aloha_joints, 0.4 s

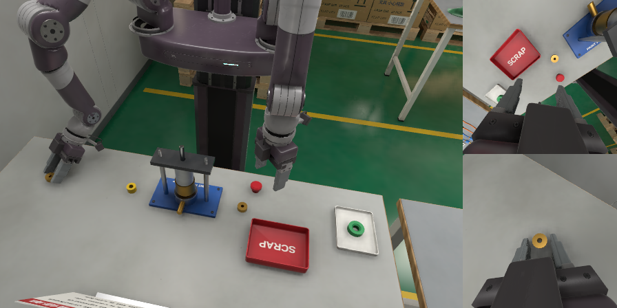R joints 34 68 41 84 0 -58 0, 409 -424 838, 59 -40 -70, -56 -83 0, 42. L joints 6 32 23 105 0 19 -56, 417 223 1019, 0 0 -100, -77 -64 0, 70. Torso joints 868. Base. Camera 935 196 1596, -69 -10 -71, -18 98 5
[0.098, 0.566, 0.403, 1.840, 0.000, 0.332, -0.980, 0.74, 0.596, 1.185, 0.712, 1.468, -0.006, -1.018, 0.000, 0.45, 0.868, 0.000, 0.000, 0.000]

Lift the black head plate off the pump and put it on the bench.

[0.098, 0.565, 0.403, 1.841, 0.000, 0.332, -0.980, 0.74, 0.585, 1.098, 0.723, 1.545, -0.002, -1.001, -0.040, 0.45, 0.869, 0.000, 0.000, 0.000]
